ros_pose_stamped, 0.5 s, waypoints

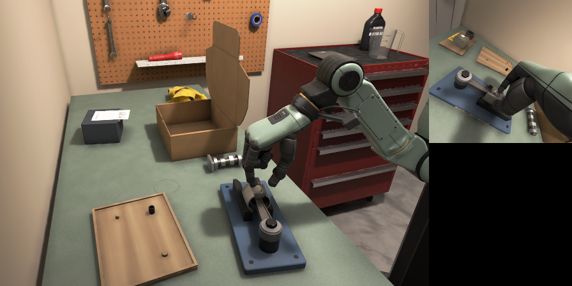R 529 -19 101, 7 0 -100, 99 -11 7, 11, tips 19 35 149, 20 78 150, 8 52 89, -13 48 80. Base. Camera 778 497 490, -23 -85 -47, -97 25 1
pose: {position: {x: 0.5294, y: -0.0191, z: 0.1005}, orientation: {x: 0.746, y: 0.666, z: 0.026, w: 0.022}}
gripper: {position: 0.0111}
thumb: {thumb_x: 0.0191, thumb_y: 0.0348, thumb_z: 0.1488}
index: {index_x: 0.0205, index_y: 0.0776, index_z: 0.1499}
middle: {middle_x: 0.0078, middle_y: 0.0524, middle_z: 0.0894}
ring: {ring_x: -0.0133, ring_y: 0.0482, ring_z: 0.0796}
base: {forward: 0.0000, left: 0.0000, turn_left: 0.000}

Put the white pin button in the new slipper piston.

pose: {position: {x: 0.5231, y: -0.0144, z: 0.0882}, orientation: {x: 0.743, y: 0.670, z: 0.002, w: -0.001}}
gripper: {position: 0.0000}
thumb: {thumb_x: 0.0190, thumb_y: 0.0350, thumb_z: 0.1488}
index: {index_x: 0.0223, index_y: 0.0683, index_z: 0.1486}
middle: {middle_x: 0.0074, middle_y: 0.0524, middle_z: 0.0887}
ring: {ring_x: -0.0133, ring_y: 0.0482, ring_z: 0.0793}
base: {forward: 0.0000, left: 0.0000, turn_left: -0.001}
